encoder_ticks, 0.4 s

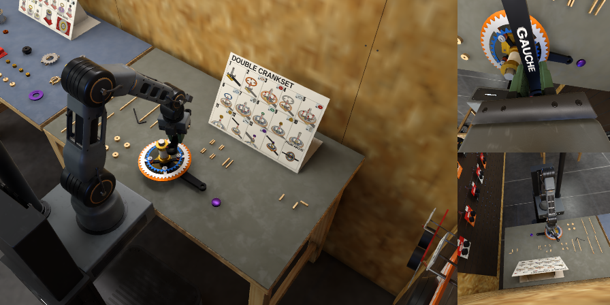R joints 3 12 127 0 41 -24, 408 -19 169, 0 -1 -100, 37 -93 1, 22. Torso joints 584. Base. Camera -278 -723 1273, 51 36 -78, 58 -82 0
2081,2182,3496,2042,2511,1775,22,584,0,0,2048

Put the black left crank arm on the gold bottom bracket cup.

1965,2136,3530,2047,2523,1429,0,584,0,0,2048
